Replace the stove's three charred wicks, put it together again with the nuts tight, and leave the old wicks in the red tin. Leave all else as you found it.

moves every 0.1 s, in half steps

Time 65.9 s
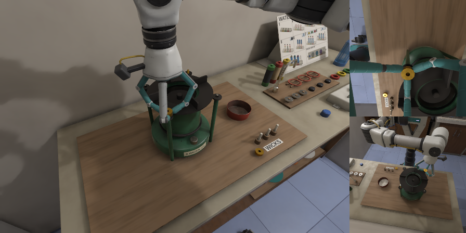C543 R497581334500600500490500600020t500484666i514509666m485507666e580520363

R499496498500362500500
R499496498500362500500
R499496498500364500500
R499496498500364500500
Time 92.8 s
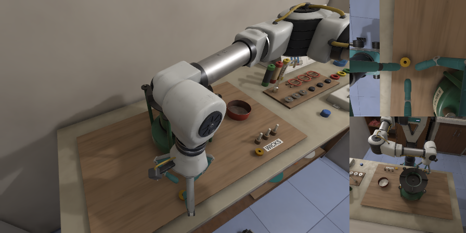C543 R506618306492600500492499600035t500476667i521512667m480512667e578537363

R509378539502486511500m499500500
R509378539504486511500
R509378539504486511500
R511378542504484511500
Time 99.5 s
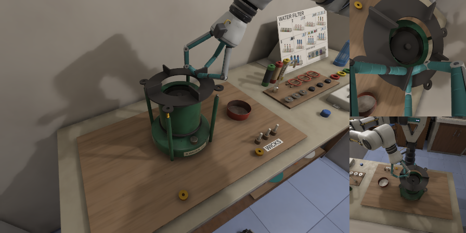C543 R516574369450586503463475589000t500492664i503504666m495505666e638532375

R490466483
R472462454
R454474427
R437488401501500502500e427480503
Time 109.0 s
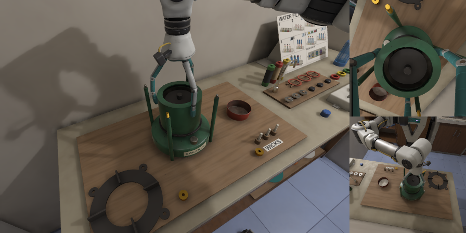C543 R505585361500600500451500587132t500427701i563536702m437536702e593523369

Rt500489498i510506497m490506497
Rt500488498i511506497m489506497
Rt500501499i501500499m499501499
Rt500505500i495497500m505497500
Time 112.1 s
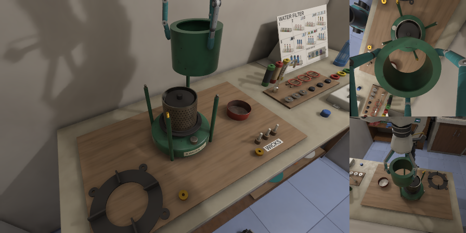C543 R519542378499600500461500592132t500428699i563537700m437536699e604494365

R582500598500506498500e555514517
R580504595502506499500e556516515
R574526587502506499500e552522516
R567550580502506499500
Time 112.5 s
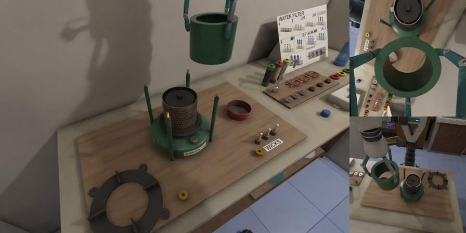C543 R533544395500600500464500593132t500428699i563537700m437537699e615496367

R559576572500506498500
R555590564500506500500
R552598560500506500500
R550598557502506500500t500517502i478485501m523488501
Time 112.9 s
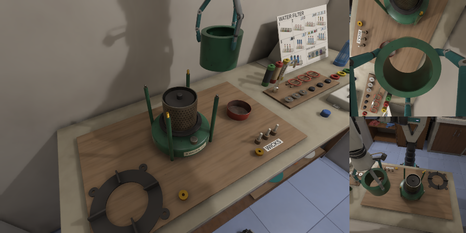C543 R543559407500600500468500595132t500428699i563537700m437537699e623505371

R550598557502506500500
R550598559502506500500
R552598560500506500500
R550598559500506500500
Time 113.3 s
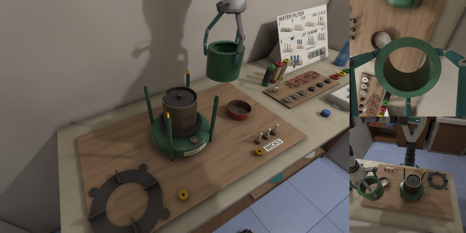C543 R552577418500600500471500596132t500428699i563536700m438537699e629514373

R547602554500508500500
R540606547
R529604532502506499500
R517596516502506499500
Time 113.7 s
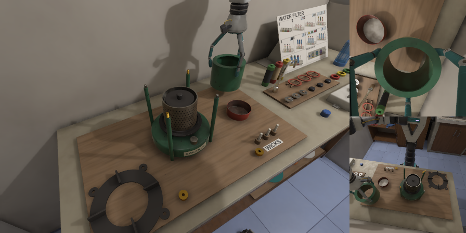C543 R560595427500600499475500597132t500428700i563536700m438537699e632523375

R505574503
R500548498i478487501m521487501
R499524496
hold
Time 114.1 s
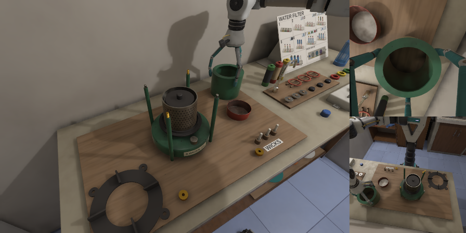C543 R560606428500600500477500597132t500428700i563537700m438537699e633528375

hold
hold
R499500498498498500500t500512501i483489501m517490501
Rt500504501i494496501m506497501
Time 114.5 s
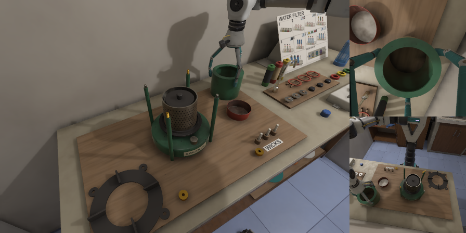C543 R560606428500600500476500597133t500428699i563537700m437537699e633528375

R499498498500496500500t500499500i501500500m499500500
R500496498500496500500t500499500i501501500m499501500
R501480496t500499500i501501500m499501500
R501458496t500498500i502501500m498501500
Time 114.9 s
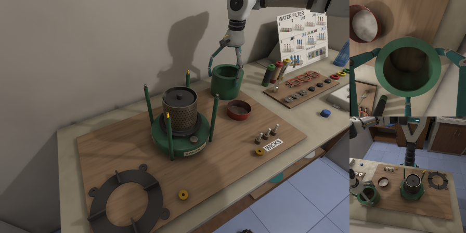C543 R560605428500600500474500597137t500425699i565538699m436538699e633528375

R497424495500506500500t500495500i505503500m495503500
R494398492500514500500t500494500i506503500m494503500
R481386477500520500500i503502500m496502500
R467390457500522500500i501500500
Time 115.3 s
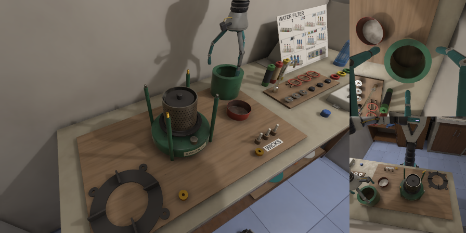C543 R559589426500600500482500598150t500419700i570541700m430541699e632522374

R450408435500522500500
R437426419500522500500
R427440409500522500500
R424444406500522500500
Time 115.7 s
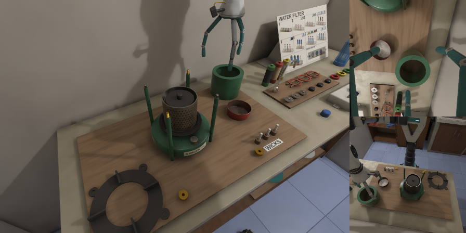C543 R548576413499600500496500600150t500419700i570541700m430541699e629515374

R422446405500522500500e459466492
R424448404498522500500
R424448404498522500500
R424450404498524500500
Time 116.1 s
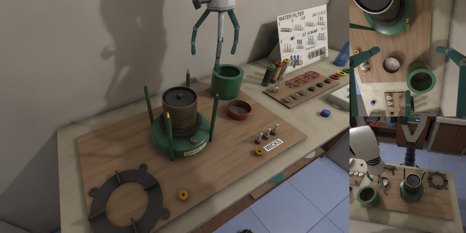C543 R535568397500600500509500600150t500419700i570541700m430541699e621509372

R424450406500522500500
R422454405500522500500
R421466401500522500500
R419480399500522500500e433478480
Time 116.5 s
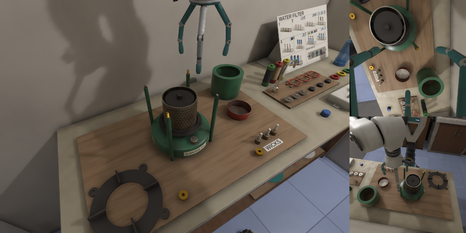C543 R521561381500600500523500597150t500419700i570541700m430541699e610504370

R419496399500522500500
R421510401500522500500
R430538413500522502500
R444562431500522502500
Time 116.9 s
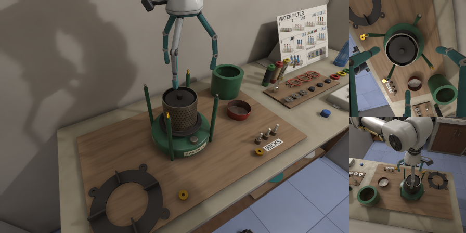C543 R508564365500600500536500593150t500419700i570541700m430541699e597502366

R466570455500522502500
R481560475500522500500
R494536490
hold
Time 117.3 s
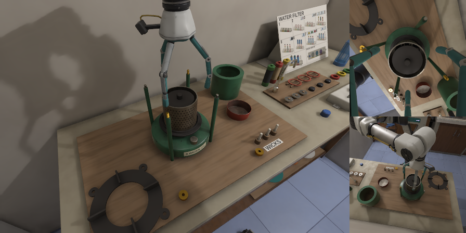C543 R505574361500600500546500589150t500419700i570541700m430541699e594506366

hold
R499498496
R499498496
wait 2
R499512496t500506500i495497500m505497500
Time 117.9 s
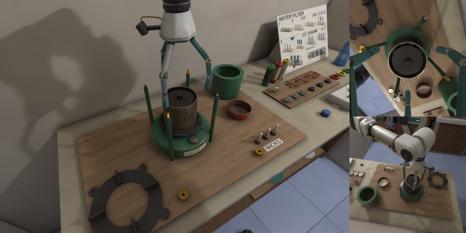C543 R505574361500600500546500589150t500419700i570541700m430541699e594507366

R499528496t500511500i490494500m510494500
R499546496t500501500i498499500m502499500
R499556496t500506501i492495501m508495501
R499556496t500503500i498499500m502498500
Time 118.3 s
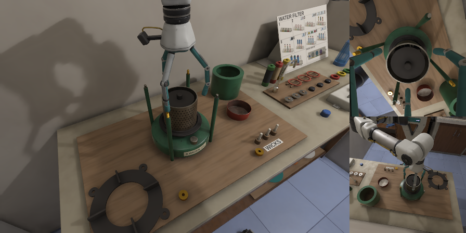C543 R505581360500600500546500589134t500426700i563537700m437537700e594510367

R499546498i497498500m503498500
R500528498t500501500i497498500m503498500
Rt500508501i488493501m512493501
Rt500502500i498499500m502499500
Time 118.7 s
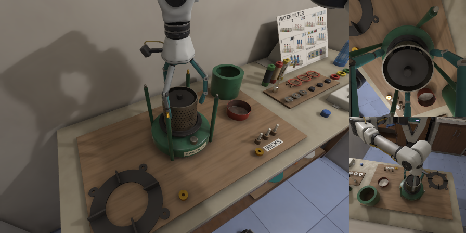C543 R505587361500600500546500589117t500433700i555532700m445532700e594513368

Rt500498499i504502499m496503499
Ri507504499m493504499
Rt500502500i498499500m502499500
Rt500505500
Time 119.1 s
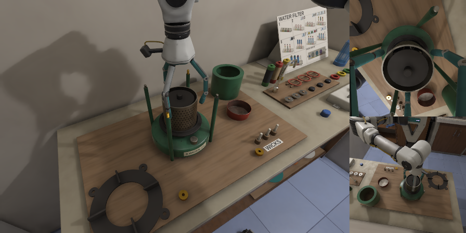C543 R505587361500600500546500589123t500432699i558534700m442534700e594513368

Rt500505500i496498500
Rt500505500i496498500m504498500
Rt500505500i496498500
Rt500505500i496498500m504498500
Rt500501500i501500500m504498500
Rt500503500i496497500
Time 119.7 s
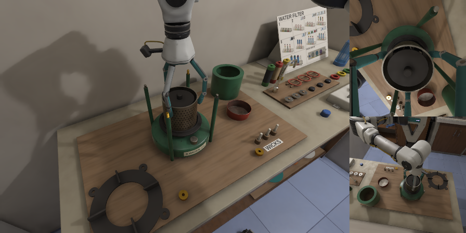C543 R505587361500600500546500589109t500439699i553531700m448531700e594513368

Rt500510500i488493500m511493500
Rt500516499i479488499m518489499
Rt500517499i478488498m521487498
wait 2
R499478496500506500500
R499454496500510500500
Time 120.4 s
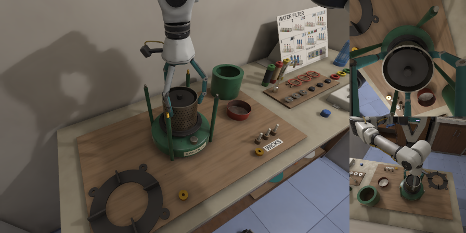C543 R505587360500600500547500589106t500442699i551530700m449530700e594513368

R499418496500512500500e502460490
R501392496500512500500e502444484
R499372498500512500500
R499366498500512500500
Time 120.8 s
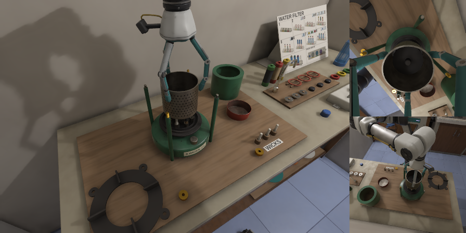C543 R505571360500600500553500585106t500442699i551530700m448530700e594504365

R500362498500512500500
R505366503500512500500
R519386533500512500500
R536412566500512500500
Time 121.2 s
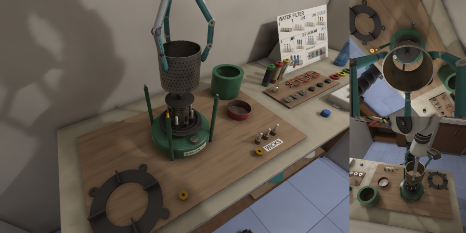C543 R506548362500600500559500581106t500442699i551530700m448530700e593495361

R551446596500512500500
R560472611500512500500
R561490615500512500500
R561496615500512498500
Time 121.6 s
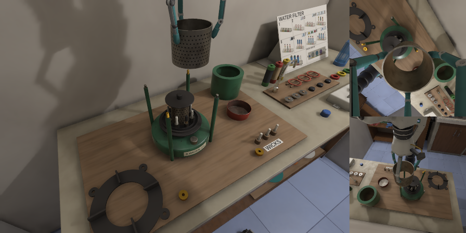C543 R515541380499600499565501576106t500442699i551530700m448530700e600494363

R561498615502512499500m521488499
R560504611502512499500
R554530599502514499500
R544560582502514500500e526532521
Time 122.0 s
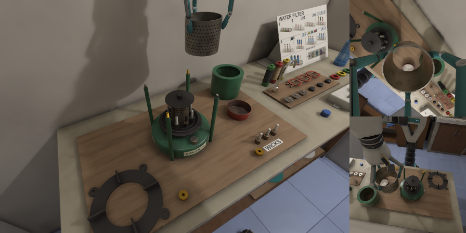C543 R526543400500600499570501571106t500442699i551530700m449530700e604496365

R525594551502512500500e527544525
R511614523502512500500e529550525
R502628500500512500500
R499632496500512500500
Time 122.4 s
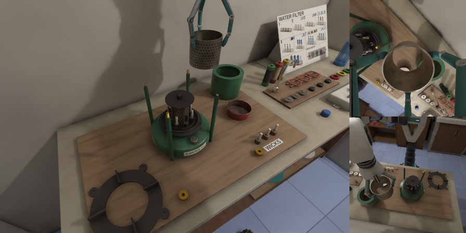C543 R529561407500600500576500566106t500442699i551530700m449530700e609504369

R499632496500512500500
R499632496502512500500
R499630496500512500500
R499630496500512500500
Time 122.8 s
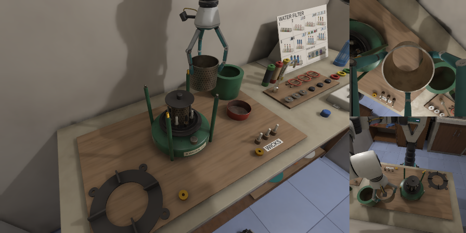C543 R529585407500600500580500560106t500442699i551530700m449530700e612515373

R499622496500512500500
R499610496500512500500
R499582496500512500500
R501554496500512500500
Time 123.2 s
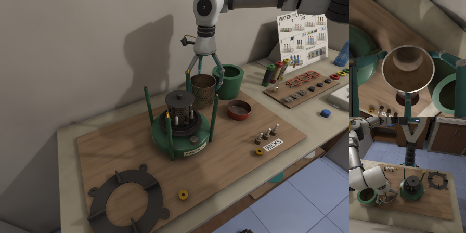C543 R529605407500600499584500554106t500442699i551530700m449530700e612525374

R499526496502508500500
R501508496
hold
hold
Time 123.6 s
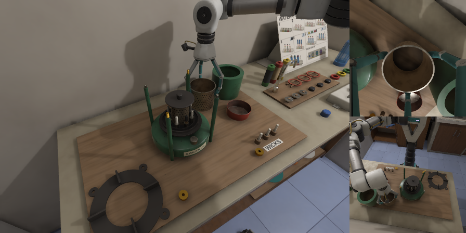C543 R529609407500600500586500551106t500442699i551530699m449530700e612526374

Rt500512500i485491499m516492499
R499498498500498500500t500504500i495497500m506497500
R499498498500496500500t500499500i501500500m499500500
R499496498500494500500t500498500i501500500m499500500
R499478498500498500500t500498500i501501500m498500500
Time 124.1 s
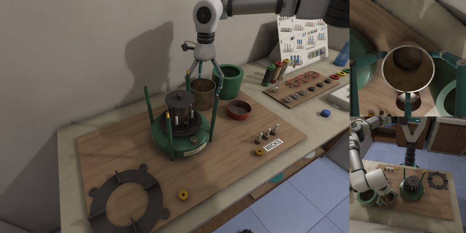C543 R529609407500600500585500553110t500439699i553531699m447531699e612526374

R499458498t500498500i501501500m498501500
R499442496500504500500t500494500i504503500m496503500
R501442496500504500500t500493500i505503500m494503500e501468496
R501460496i504502500m497502500e503478497
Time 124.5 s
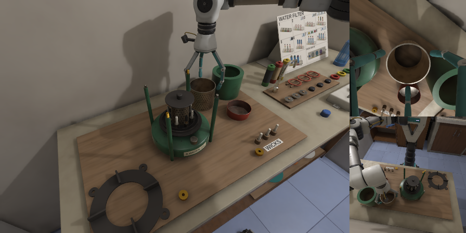C543 R529600407500600500586500551122t500433699i557534699m442534700e612523374

Ri502500500m499500500
hold
R499496498
hold
R499494498t500504500i497498500m502499500
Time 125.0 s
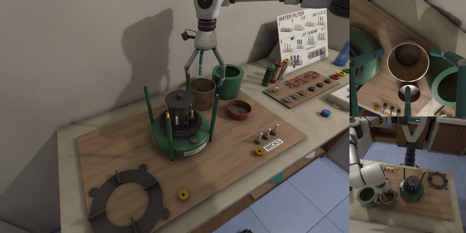C543 R529599407500600500586500551123t500432699i558534699m441534700e612521374

R499478498500504500500t500510500i492496500m507496500
R499456496500508500500t500513500i489494500m510494500
R496422489500512500500t500513500i489494500m510494500
R494396484500512500500t500513500i489494500m510494500
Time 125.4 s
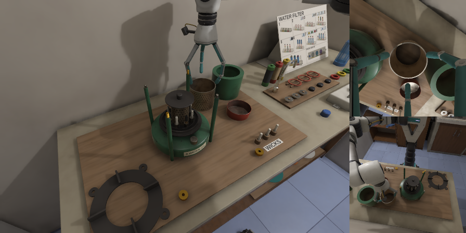C543 R529593407500600500588500548097t500446699i547527699m451528700e612518373

R489376479500512500500t500513500i490494500m510494500
R486374472500512500500t500512500i490494500m510494500
R474396446500512500500t500512500i490494500m510494500
R460424418500512500500t500512500i490494500m510494500
